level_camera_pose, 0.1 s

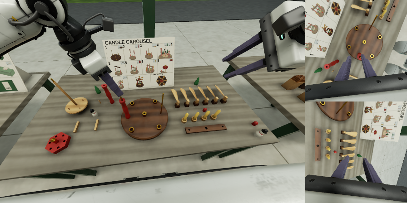R 269 205 319, -11 83 55, -6 -55 83, 50. L -141 283 285, 19 97 14, 59 0 -81, 36. Base. Head -6 52. Camera 499, 0 78 62, 100 0 0
R567551330489583555494445583050 L465571321519597514559500419036 B500500500 E500500

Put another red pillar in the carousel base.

L457571329513599510559500419048
